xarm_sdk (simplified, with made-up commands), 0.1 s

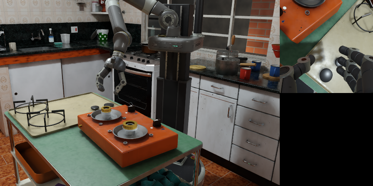R 537 -130 134, 45 -4 -89, 27 -95 18, 58, tips 0 -41 176, 30 40 178, 0 40 178, -30 40 178. Base. Camera 1651 640 545, -84 -44 -31, -47 88 1
arm.set_servo_cartesian([537.0, -129.8, 133.6, 168.8, -24.8, 20.8])
arm.set_gripper_position(325)
arm.move_thumb(0.0, -41.5, 176.0)
arm.move_index(30.3, 39.7, 178.1)
arm.move_middle(0.0, 40.0, 178.1)
arm.move_ring(-30.3, 39.7, 178.0)
base.move(0.0, 0.0, 0.0)

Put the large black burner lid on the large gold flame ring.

arm.set_servo_cartesian([527.5, -138.6, 126.0, 166.3, -30.0, 14.4])
arm.set_gripper_position(327)
arm.move_thumb(0.0, -41.9, 176.1)
arm.move_index(30.3, 39.6, 178.2)
arm.move_middle(0.0, 40.3, 178.2)
arm.move_ring(-30.3, 40.0, 178.0)
